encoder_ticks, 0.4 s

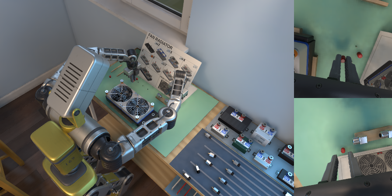R joints 87 13 -90 41 88 -88 30, 608 -152 849, 0 0 -100, 4 100 0, 24. L joints 95 23 -111 62 -76 76 124, 568 170 832, 0 0 -100, 100 -4 0, 11. Torso joints 334. Base. Camera -138 -571 1938, 46 41 -79, 66 -75 0
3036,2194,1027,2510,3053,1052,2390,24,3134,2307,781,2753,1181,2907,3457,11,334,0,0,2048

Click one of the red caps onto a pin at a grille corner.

3034,2193,1027,2508,3052,1054,2389,24,3237,2303,793,2929,1213,2948,3623,0,336,0,0,2048
